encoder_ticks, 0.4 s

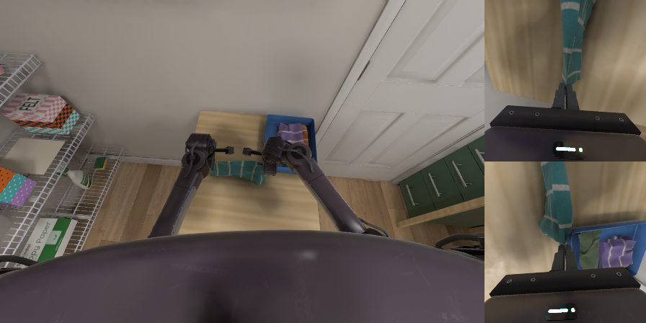R joints 9 14 -25 89 -38 -76 -19, 491 -123 884, 25 -3 -97, 96 -13 26, 3. L joints 6 -2 -17 85 11 -76 -92, 522 106 884, 25 -4 -97, -96 14 -25, 3. Torso joints 896. Base. Camera 121 -3 1589, 49 -2 -87, -4 -100 0
2151,2210,1765,3065,1621,1184,1830,3,2113,2025,1850,3015,2171,1182,1005,3,896,0,0,2048

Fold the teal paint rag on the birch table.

2123,2242,1727,3100,1649,1194,1850,0,2069,2039,1843,3054,2173,1193,1010,0,896,0,0,2048
